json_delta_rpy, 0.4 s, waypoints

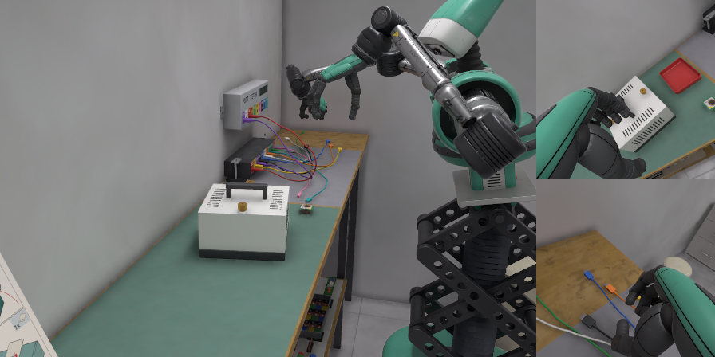R 568 -461 129, 24 -39 -89, -86 -51 -1, 11, tips 17 29 107, 18 65 108, 6 44 74, -10 40 67, -21 39 59. L 373 332 308, 0 0 -100, -100 0 0, 61, tips 15 -9 125, 21 -85 126, 4 -85 125, -12 -86 122, -27 -87 110. Base. Camera 210 1541 538, 24 -92 -30, -97 -26 1

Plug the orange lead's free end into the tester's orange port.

{"right": {"position": {"x": -48.3, "y": -86.7, "z": -102.0}, "rotation": {"roll": 0.2, "pitch": -0.2, "yaw": -23.7}, "thumb": {"thumb_x": 0.0, "thumb_y": 1.5, "thumb_z": 0.0}, "index": {"index_x": 0.0, "index_y": -1.5, "index_z": 0.0}, "middle": {"middle_x": -0.9, "middle_y": 0.1, "middle_z": -0.3}, "ring": {"ring_x": 0.0, "ring_y": 0.1, "ring_z": 0.3}, "little": {"little_x": 0.2, "little_y": 0.0, "little_z": 0.0}}, "left": {"position": {"x": 0.1, "y": 0.1, "z": -0.1}, "thumb": {"thumb_x": 0.1, "thumb_y": 0.3, "thumb_z": 0.0}, "index": {"index_x": 0.0, "index_y": 0.6, "index_z": 0.0}, "middle": {"middle_x": 0.0, "middle_y": 0.4, "middle_z": 0.0}, "ring": {"ring_x": 0.0, "ring_y": -0.2, "ring_z": 0.0}, "little": {"little_x": 0.0, "little_y": -0.1, "little_z": 0.0}}, "base": {"forward": 0.0, "left": -0.2, "turn_left": 0.0}}
